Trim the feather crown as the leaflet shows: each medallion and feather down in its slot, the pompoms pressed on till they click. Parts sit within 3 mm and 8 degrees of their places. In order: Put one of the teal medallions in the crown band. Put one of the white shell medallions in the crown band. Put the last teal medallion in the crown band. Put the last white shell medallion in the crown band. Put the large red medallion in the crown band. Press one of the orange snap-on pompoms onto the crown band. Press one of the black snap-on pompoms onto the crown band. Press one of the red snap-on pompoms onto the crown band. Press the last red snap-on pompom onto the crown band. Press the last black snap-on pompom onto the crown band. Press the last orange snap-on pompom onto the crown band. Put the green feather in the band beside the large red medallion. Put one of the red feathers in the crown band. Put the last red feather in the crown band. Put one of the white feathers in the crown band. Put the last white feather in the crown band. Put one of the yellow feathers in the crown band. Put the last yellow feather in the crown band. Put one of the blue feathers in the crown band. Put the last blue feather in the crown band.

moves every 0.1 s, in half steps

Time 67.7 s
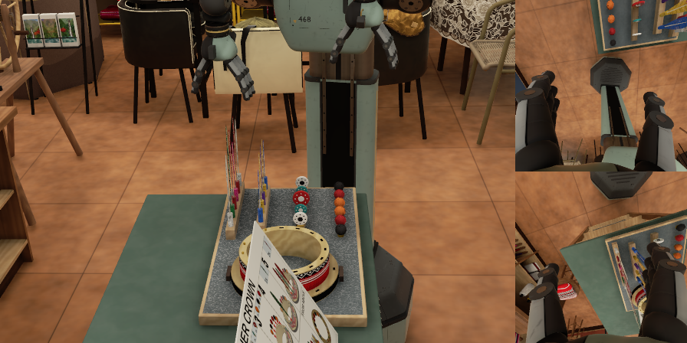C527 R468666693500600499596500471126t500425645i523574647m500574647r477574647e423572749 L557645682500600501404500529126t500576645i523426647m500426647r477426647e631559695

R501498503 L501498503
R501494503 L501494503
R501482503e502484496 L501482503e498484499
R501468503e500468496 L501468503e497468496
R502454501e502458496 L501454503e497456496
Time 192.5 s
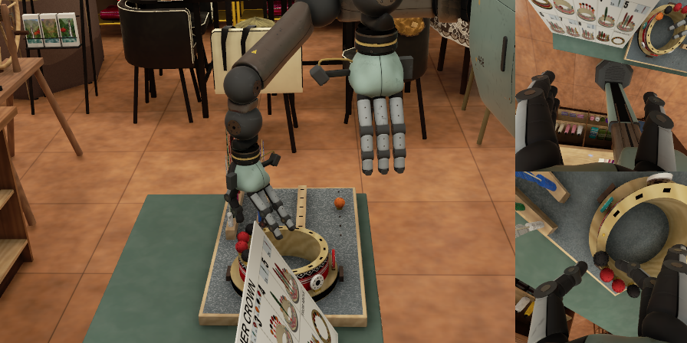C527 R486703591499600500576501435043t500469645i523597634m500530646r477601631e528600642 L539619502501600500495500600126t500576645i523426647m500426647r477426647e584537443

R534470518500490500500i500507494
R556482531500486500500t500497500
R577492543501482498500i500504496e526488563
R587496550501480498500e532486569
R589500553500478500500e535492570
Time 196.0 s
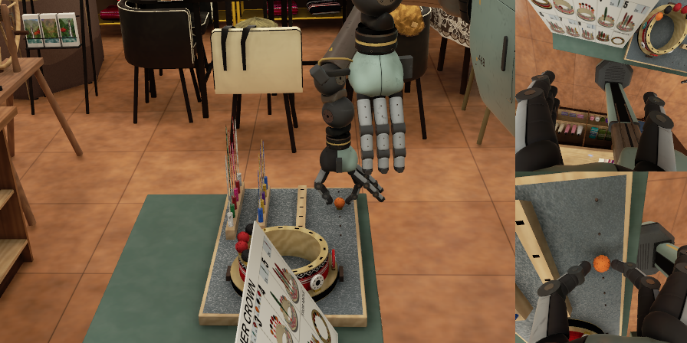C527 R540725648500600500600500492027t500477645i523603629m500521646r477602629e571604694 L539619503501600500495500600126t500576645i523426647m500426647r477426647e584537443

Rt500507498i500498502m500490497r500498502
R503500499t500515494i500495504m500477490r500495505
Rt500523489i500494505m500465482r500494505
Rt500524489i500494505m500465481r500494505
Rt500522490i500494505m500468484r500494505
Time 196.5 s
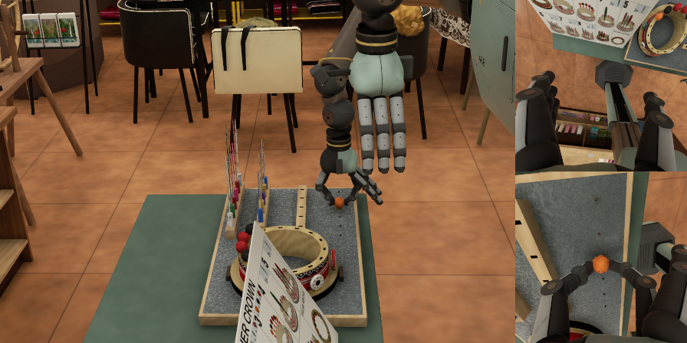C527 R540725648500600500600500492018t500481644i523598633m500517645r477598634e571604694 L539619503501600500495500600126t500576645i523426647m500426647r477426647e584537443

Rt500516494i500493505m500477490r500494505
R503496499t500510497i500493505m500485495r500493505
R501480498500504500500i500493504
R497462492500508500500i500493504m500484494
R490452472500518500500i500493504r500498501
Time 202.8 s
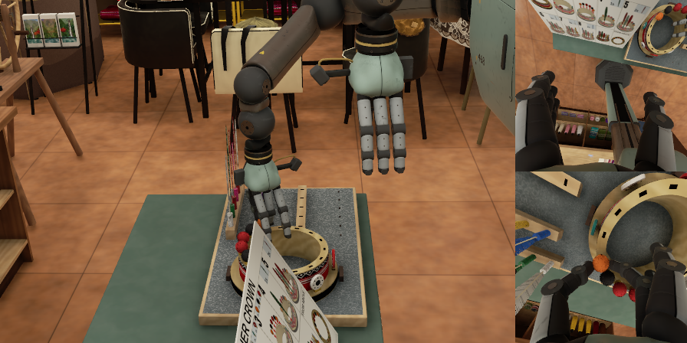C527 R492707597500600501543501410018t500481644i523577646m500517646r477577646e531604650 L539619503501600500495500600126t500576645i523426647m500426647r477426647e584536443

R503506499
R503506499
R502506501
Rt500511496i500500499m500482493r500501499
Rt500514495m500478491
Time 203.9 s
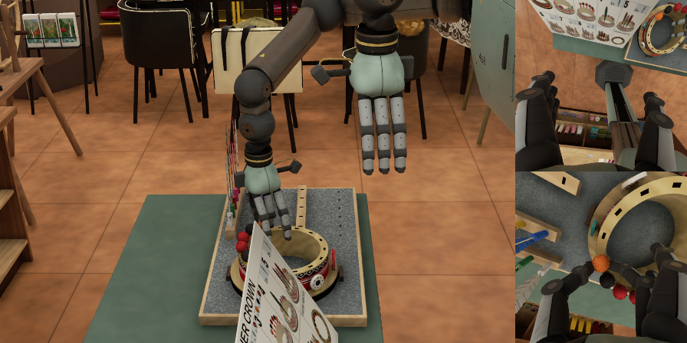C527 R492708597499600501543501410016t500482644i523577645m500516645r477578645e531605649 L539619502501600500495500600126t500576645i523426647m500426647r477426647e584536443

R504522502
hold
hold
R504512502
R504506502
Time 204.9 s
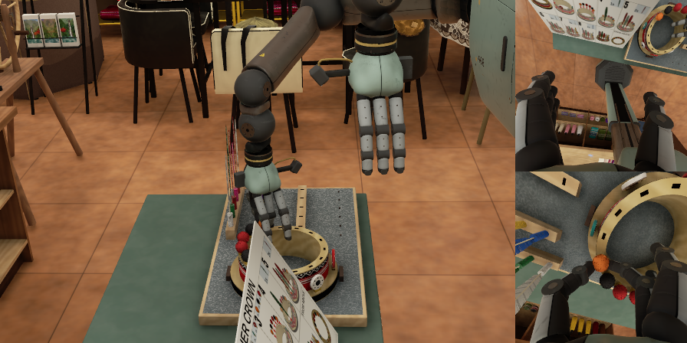C527 R492708597500600501543501410016t500482644i523577645m500516645r477578645e531604649 L539619502501600500495500600126t500576645i523426647m500426647r477426647e584537443

Rt500512495i500497502m500480492r500497501
Rt500507498i500498501m500488496r500498501
R502500501t500503499i500500499m500495499r500500499
R502502501t500501500i500502499m500499500r500502499
R502502501t500500499m500500499
Rm500500499
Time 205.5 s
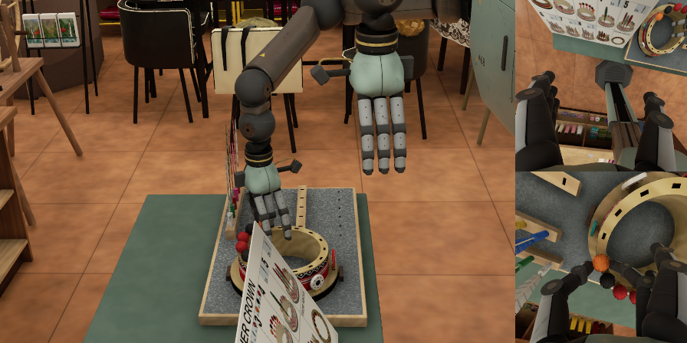C527 R492708597499600501543501410020t500480644i523577645m500518646r477578645e531604649 L539619503501600500495500600126t500576645i523426647m500426647r477426647e584537443

Rt500499499m500500499
Rt500497500i500503499m500503500r500503499
Rt500492501i500510495m500507501r500510495
Rt500492501i500516491m500508501r500514492
Rt500494501i500515491m500505501r500514492
R503494499t500501500i500516488m500499500r500517488
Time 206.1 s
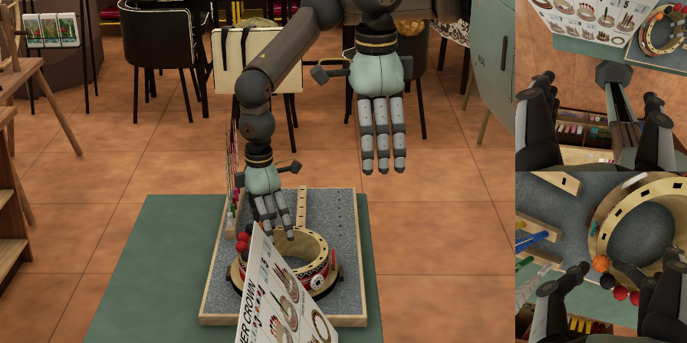C527 R492709597500600501543501410035t500473645i523592637m500526646r477591638e531604649 L539619503501600500495500600126t500576645i523426647m500426647r477426647e584537443

R502476501500498500500t500504499i500510492m500495499r500511492
R502450501500494500500t500511497i500502498m500483495r500502498
R502428501497482501500t500502500i500503498m500499500r500502498
R504416502498470499500t500505499i500501500m500494499r500500499e499428506
R501408503498464499500t500497502i500502498m500506503r500503497e498404495
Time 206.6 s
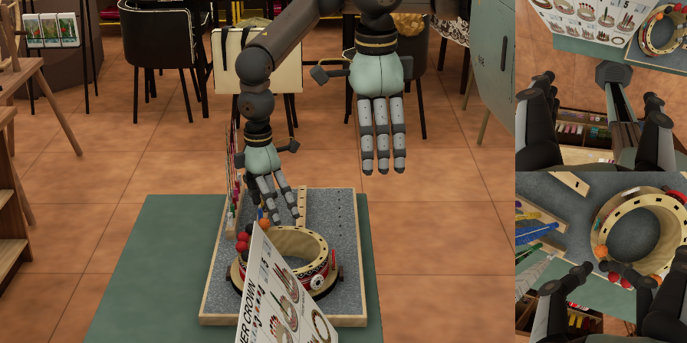C527 R492694597499600500555500416021t500479644i523602630m500518645r477600631e532594652 L539619503501600500495500600126t500576645i523426647m500426647r477426647e584537443

R500408504498464499500e504414497
R497412510499466497500i500501499e508430502
R493420517499468497500e510436498
R489424526499468497500t500499500m500501500e513438500
R485430533499470497500
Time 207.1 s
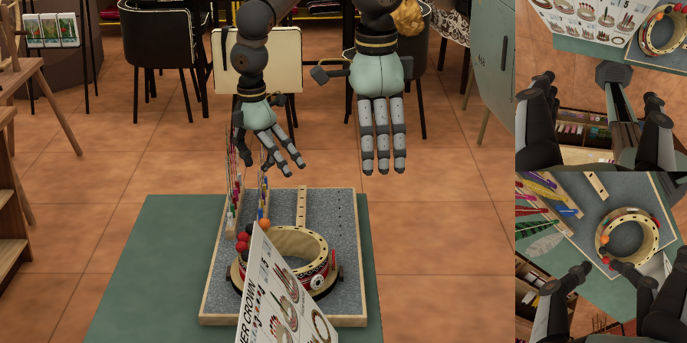C527 R490672600501600499579498438027t500477645i523603629m500521647r477602629e535573653 L539619502501600500495500600126t500576645i523426647m500426647r477426647e584537443

R484442539498472499500
R480454546498472499500
R475462552501472498500
R471470555501474498500
R467474564498470499500
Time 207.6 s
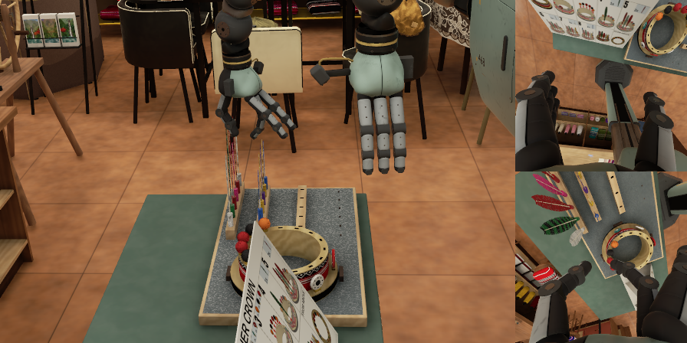C527 R484660612503600499591497459028t500476645i523603629m500522647r477602629e538566656 L539619503501600500495500600126t500576645i523426647m500426647r477426647e584537443

R465476572498466499500
R466480573500466500500
R469486563500470500500
R479498545500478500500
R489508526502486501500
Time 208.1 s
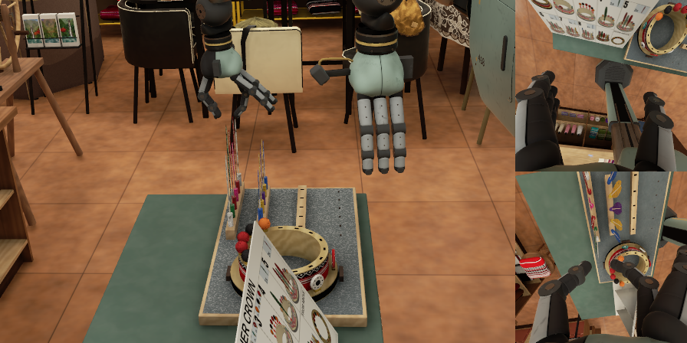C527 R474656630505600499599495489028t500476645i523603629m500522647r477602629e539564656 L539619503501600500495500600126t500576645i523426647m500426647r477426647e584537443

R496508512502492501500e493500487
hold
hold
R503500499500500500500
hold
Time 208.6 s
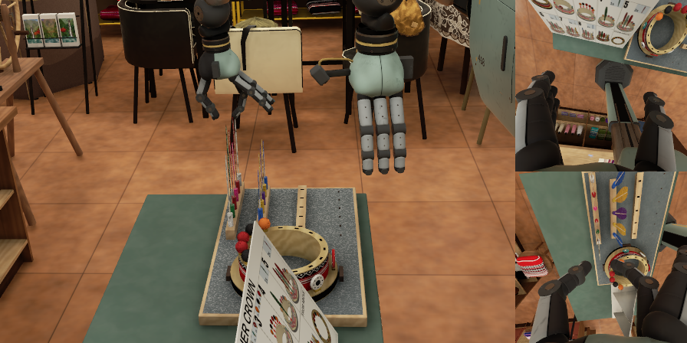C527 R473657632505600500600495492028t500476645i523603629m500522647r477602629e538564655 L539619503501600500495500600126t500576645i523426647m500426647r477426647e584537443

hold
R502518501t500502500m500498500
R501540503t500505500m500495500
R501548503t500505500m500495500
R499546502t500505500m500494500
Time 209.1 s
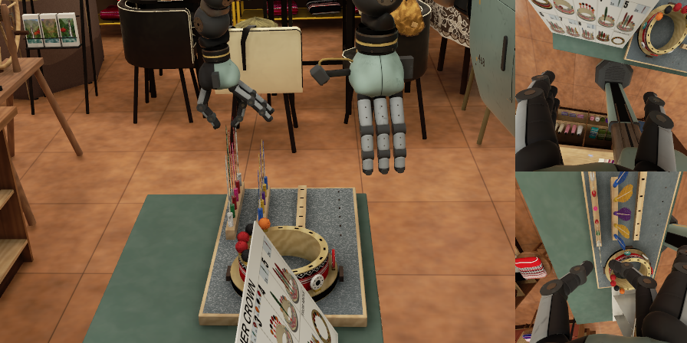C527 R473664632505600500600495492021t500480645i523603629m500518647r477602629e537568655 L539619503501600500495500600126t500576645i523426647m500426647r477426647e584537443

R502532501t500505500m500494500
R503516499t500505500m500494500
R503504499t500505500m500494500
Rt500505500m500494500
Rt500505500m500494500
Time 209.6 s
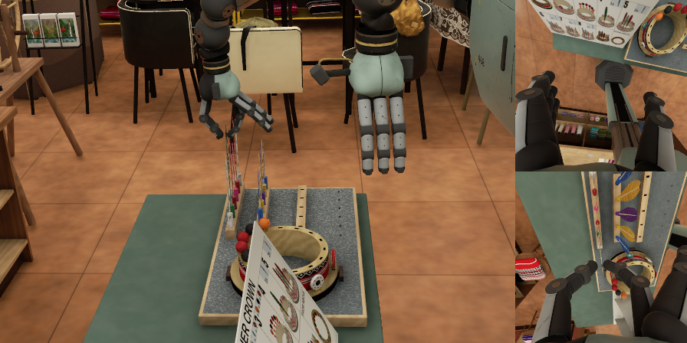C527 R473669632505600500600495492006t500486645i523603629m500510647r477602629e536571655 L539619503501600500495500600126t500576645i523426647m500426647r477426647e584537443

Rt500505500m500494500
Rt500505500
Rt500505498m500491496r500500501
Rt500514493i500495504m500477487r500498502
R504496500t500522487i500494505m500466476r500494505
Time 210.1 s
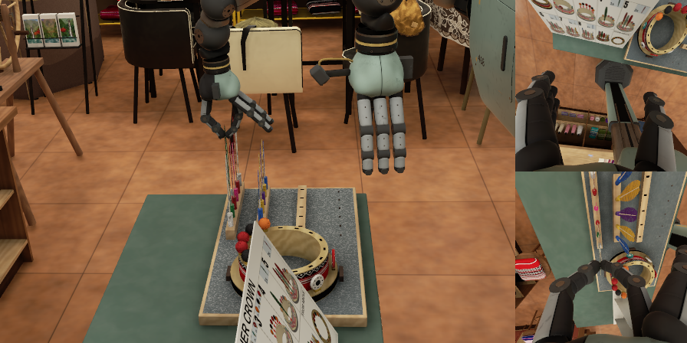C527 R473669632505600500600495492000t500490645i523602630m500506647r477602629e536571655 L539619503501600500495500600126t500576645i523426647m500426647r477426647e584537443

R504480500t500524486i500494505m500464474r500494505
R503460499t500524486i500494505m500464474r500494505
R505444498i500494505r500494505
R511440497i500493505r500493505
R523450494i500493504r500493504
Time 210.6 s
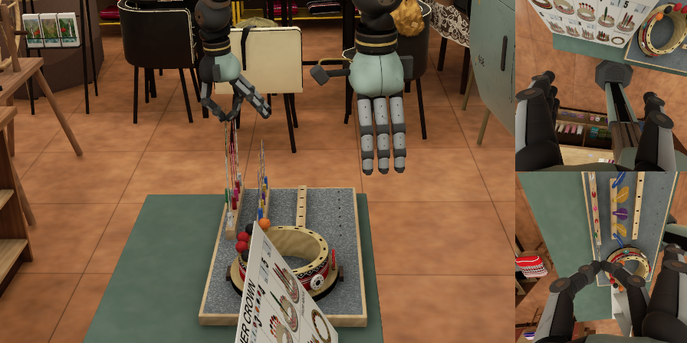C527 R474658632505600500600495492000t500491644i523591639m500505646r477591638e538565656 L539619503501600500495500600126t500576645i523426647m500426647r477426647e584537443

R534464491501500498500i500495503r500493504
R535476480i500494503r500493504
R531480467i500493504r500493504
R522474449499500497500r500493504e498480478
R513464437i500495502r500494503e493468458
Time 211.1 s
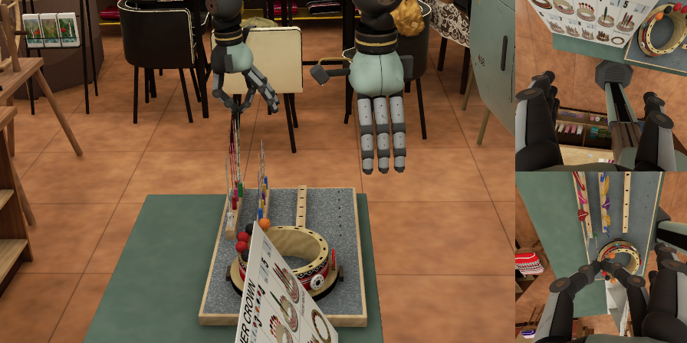C527 R481650623506600499600494492000t500491644i523582644m500505646r477581644e541560657 L539619503501600500495500600126t500576645i523426647m500426647r477426647e584537443

R515464433e494466456
R525472434i500497501e496476469
R541478435501500498500
R554484436
R569490432499500497500e506476488
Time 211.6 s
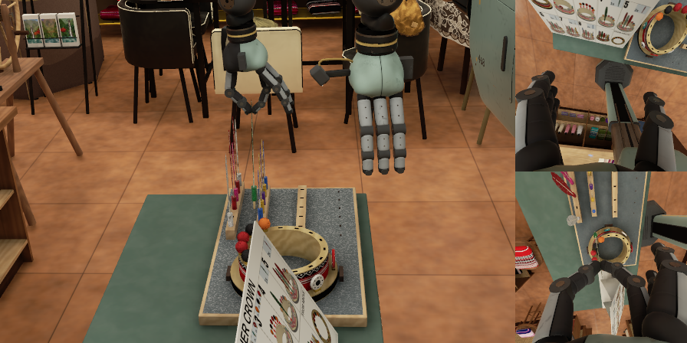C527 R491644604507600500599493492000t500491644i523578645m500505646r477579645e541553651 L539619503501600500495500600126t500576645i523426647m500426647r477426647e584537443

R579494431e509474487
R584496429499498497500e504486488
R586498430e498496490
R585498432499500497500
R583500435
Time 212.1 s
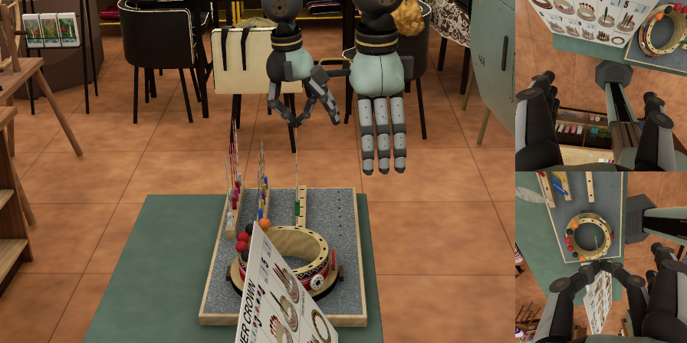C527 R514644585508600500599492493000t500491644i523578645m500505646r477579645e543549648 L539619502501600500495500600126t500576645i523426647m500426647r477426647e584537443

R574504444
R563508454499500497500
R540516471
R521520486
R509514496
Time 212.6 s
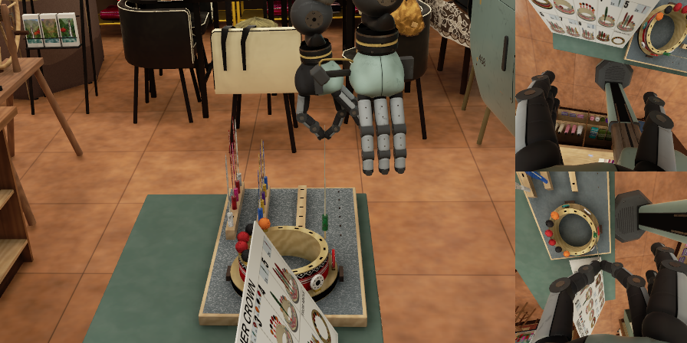C527 R525647576509600499599491493000t500491644i523578645m500505646r477579645e540551644 L539619502501600500495500600126t500576645i523426647m500426647r477426647e584537443

hold
hold
hold
R496506503500498500500
R492514503498498499500
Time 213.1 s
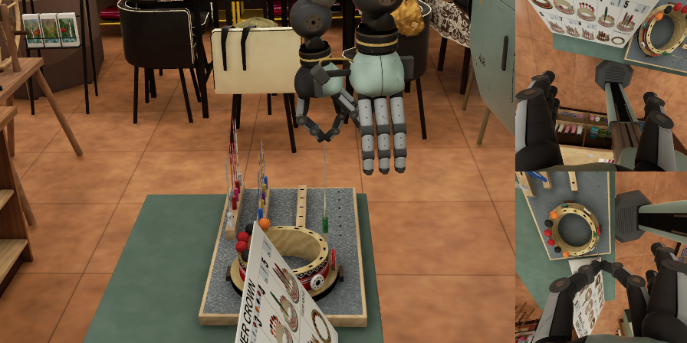C527 R525649576510600499599490494000t500491644i523578645m500505646r477579645e539552643 L539619502501600500495500600126t500576645i523426647m500426647r477426647e584537443

R495516502
R499512502
R502510501
R504510502e498500495
R504510502
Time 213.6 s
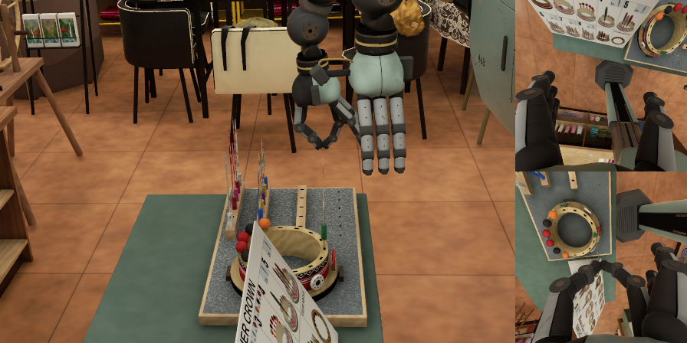C527 R524652576510599499599490494000t500491644i523578645m500505646r477579645e538553643 L539619502501600500495500600126t500576645i523426647m500426647r477426647e584537443

R502508501
R502510501
R502508501
R502504501
hold
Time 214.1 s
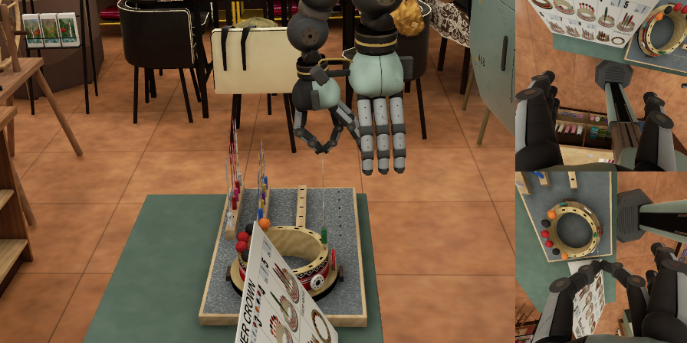C527 R524655576510599499599490494000t500491644i523578645m500505646r477579645e538554643 L539619502501600500495500600126t500576645i523426647m500426647r477426647e584537443

hold
R504506502
R502514501
R502516501
R502512501
R502510501
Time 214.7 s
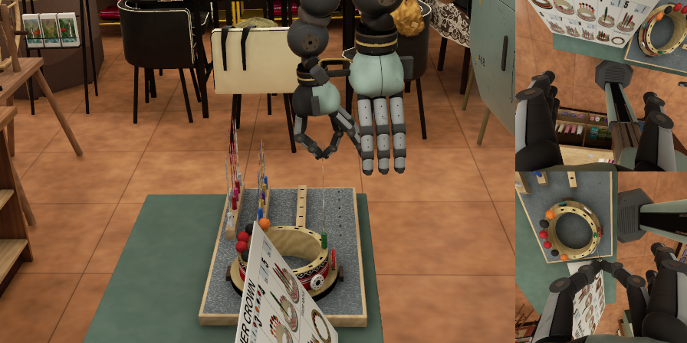C527 R524658576510599499599490494000t500491644i523578645m500505646r477579645e536556642 L539619502501600500495500600126t500576645i523426647m500426647r477426647e584537443

R504506502
R504502502
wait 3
Rt500512494m500480489
R502498501t500499500m500499500
R504496502m500501500
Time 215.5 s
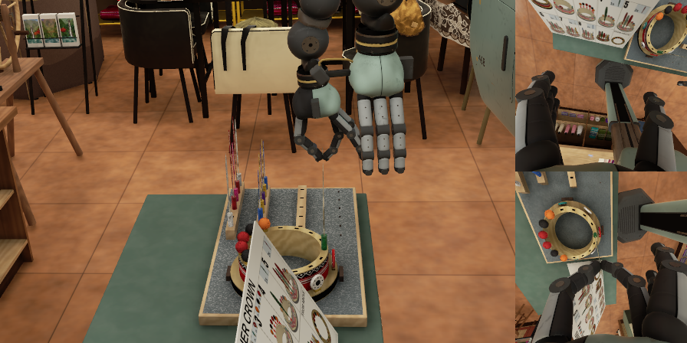C527 R524658576510599499599490494000t500491644i523578645m500506647r477579645e536557642 L539619502501600500495500600126t500576645i523426647m500426647r477426647e584537443

R504496502
Rt500500499m500500499
Rt500499499m500500499
R502498501t500495500i500502499m500504500r500502499
Rt500491500i500512494m500510499r500512493
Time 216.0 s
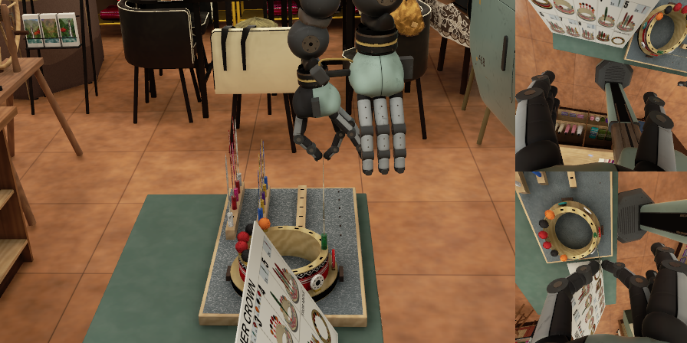C527 R524658576510599499599490494002t500489644i523578645m500508647r477579645e536557642 L539619502501600500495500600126t500576645i523426647m500426647r477426647e584537443

Rt500492501i500514492m500508500r500514492
Rt500496501i500514492r500514492
R502488501t500498501i500513491r500512492
R504468502t500495500i500510492m500505500r500510492
R503452504t500495500i500506495m500506500
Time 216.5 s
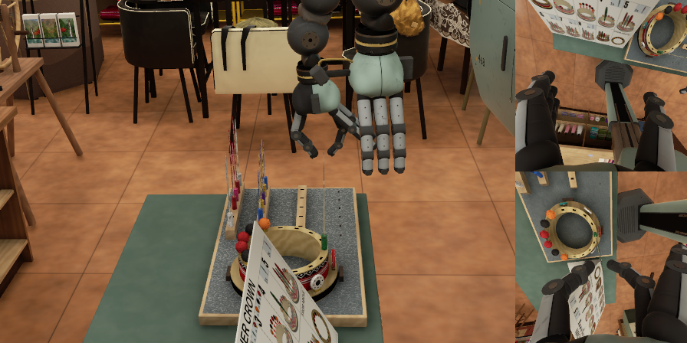C527 R524655576510599499599490494019t500480645i523599633m500517646r477598633e537555643 L539619502501600500495500600126t500576645i523426647m500426647r477426647e584537443

R502450505i500504496
R494458515r500504496
R485470533
R473482556i500504496r500503498
R461492574501500503500i500504496e522494541
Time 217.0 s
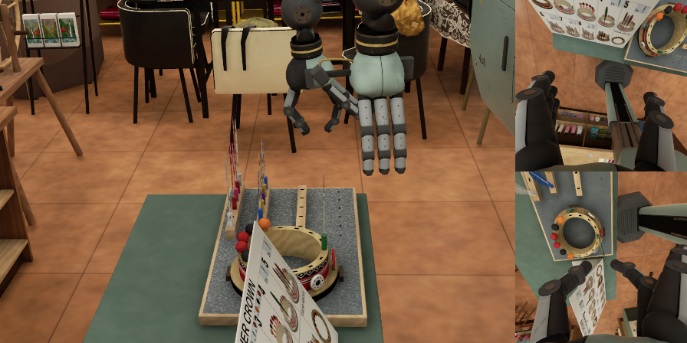C527 R520646583510599499599490494028t500477645i523599632m500522646r477599632e542551649 L539619502501600500495500600126t500576645i523426647m500426647r477426647e584537443

R456498585r500504496e522498543
R452500592r500502498e522504545
R452502592501502503500e518508539
R449506589e513510532
R446512582e505514521
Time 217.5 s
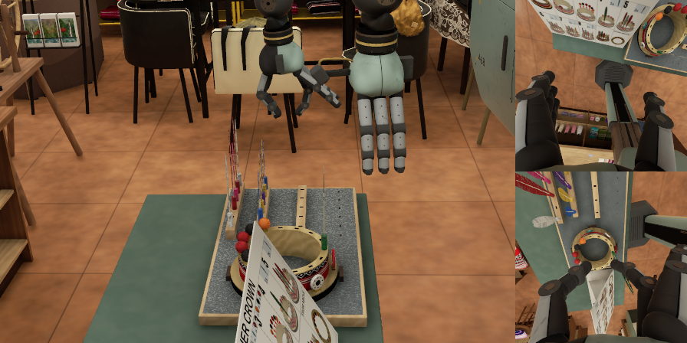C527 R507646606508600499599492493028t500476645i523599632m500522646r477602629e548552661 L539619503501600500495500600126t500576645i523426647m500426647r477426647e584537443

R441520582501500503500e500516513
R439526579
R436528575
R437532569501502503500
R435536568500502504500
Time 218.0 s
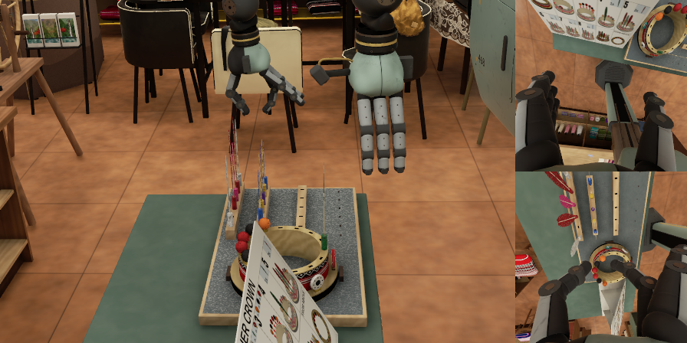C527 R491653626508600499599492493028t500476645i523599632m500522646r477602629e546557663 L539619503501600500495500600126t500576645i523426647m500426647r477426647e584537443

R437538564
R440536559503500504500e471540482
R451536547e473544483
R471534530501500503500e480534487
R487526516e489520492
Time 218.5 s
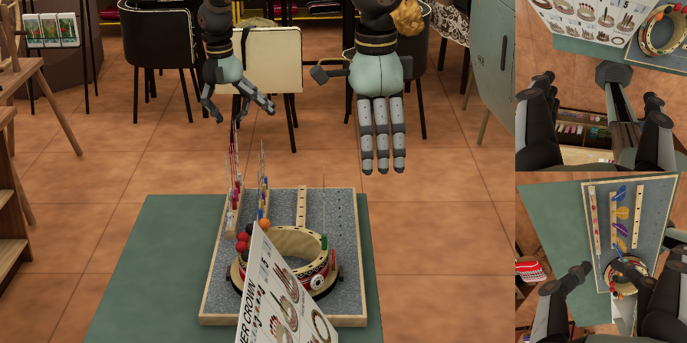C527 R474664642506600500600494492028t500476645i523599632m500522646r477602629e540567659 L539619503501600500495500600126t500576645i523426647m500426647r477426647e584537443

R495510504
hold
hold
hold
hold
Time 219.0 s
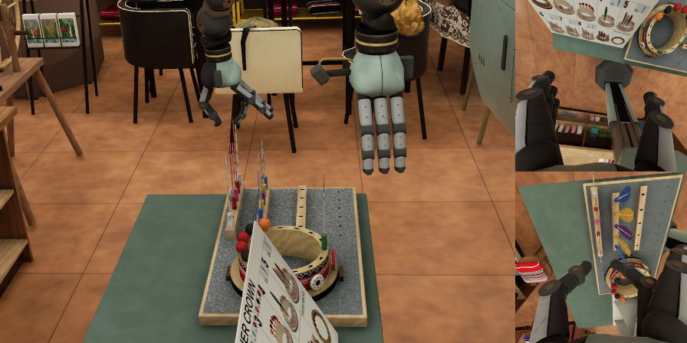C527 R474666643505600500600495492028t500476645i523599632m500522646r477602629e539568659 L539619503501600500495500600126t500576645i523426647m500426647r477426647e584536443

R503516499t500501500i500503497m500499500
R502536496t500505500m500495500e492536503
R502544496
R503542499t500505500m500495500
R503528499t500505500m500495500
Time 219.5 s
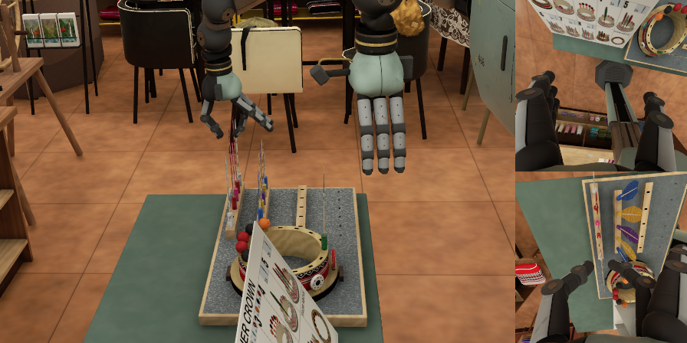C527 R473675642505600500600495492019t500481645i523599633m500517646r477602629e537574659 L539619503501600500495500600126t500576645i523426647m500426647r477426647e584537443

R503516499t500505500m500495500
Rt500505500m500495500
Rt500505500m500495500
Rt500505500m500495500
Rt500505500m500495500
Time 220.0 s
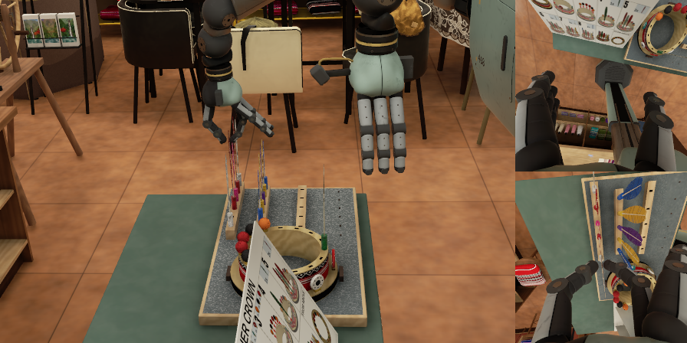C527 R473677642505600500600495492005t500487645i523599633m500510647r477602629e537576659 L539619503501600500495500600126t500576645i523426647m500426647r477426647e584537443

Rt500505500m500495500
Rt500505500m500495500
Rt500503499m500495498
Rt500512494i500501499m500480489r500496504
R504484500t500520488i500498501m500468479r500494505
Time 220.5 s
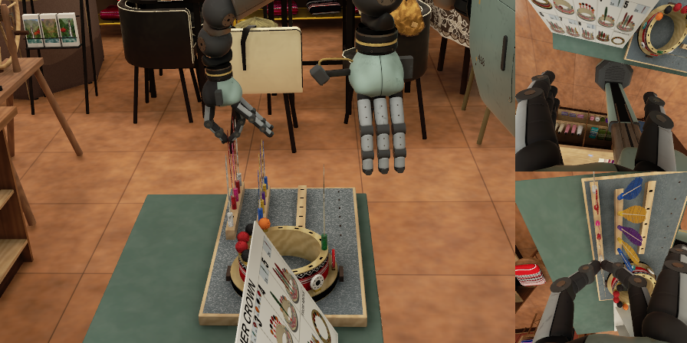C527 R473677642505600500600495492000t500491645i523598634m500506646r477601631e537575659 L539619503501600500495500600126t500576645i523426647m500426647r477426647e584537443

R504464500t500524485i500496503m500465475r500494505
R504448497t500524486i500495504m500464475r500494505
R505440496i500497502r500494505
R507438490i500498501r500493505
R511438483
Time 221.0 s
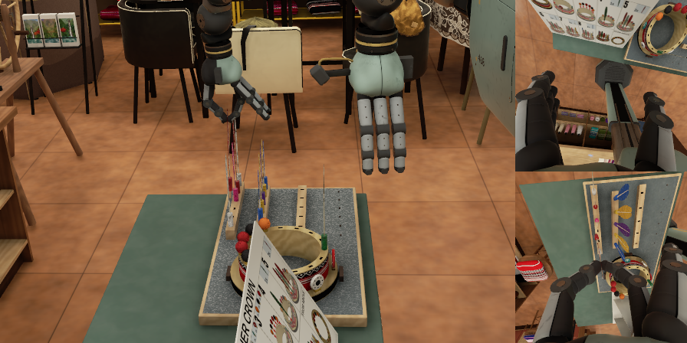C527 R474662641505600500600495492000t500493644i523590639m500506646r477591639e539569660 L539619503501600500495500600126t500576645i523426647m500426647r477426647e584537443

R516446474i500496502
R520450465i500495503r500496502
R525458457i500494503r500495503
R526466450i500495503r500495503
R525478452500490500500i500496502r500495503
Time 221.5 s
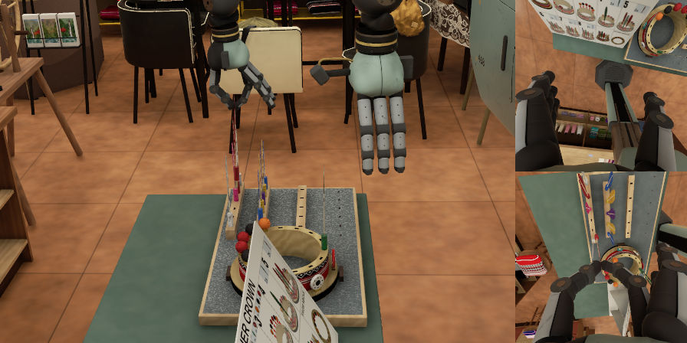C527 R479651631505600500600495492000t500493644i523583643m500506646r477585642e542562660 L539619503501600500495500600126t500576645i523426647m500426647r477426647e584537443

R521486459500478500500i500496502
R519490465498468499500
R519492465499464497500e495486479
R520496465501464498500e496484478
R519496465500462500500
